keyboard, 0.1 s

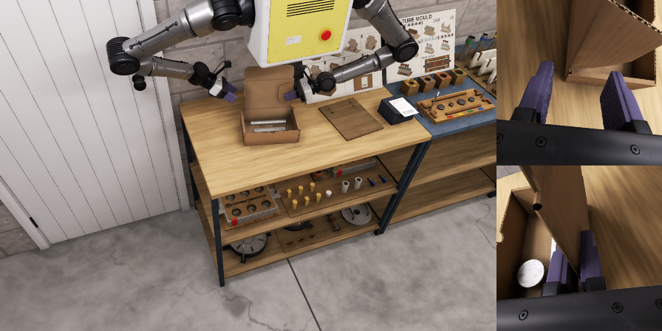R 181 1014 1308, -93 34 -13, -14 0 99, 7. L -54 993 1284, 79 61 2, 7 -6 -100, 50. Base. Camera 1153, 1 75 66, 100 -1 0

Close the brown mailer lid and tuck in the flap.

R> x7 L> a1 r10 w4 k2 j4
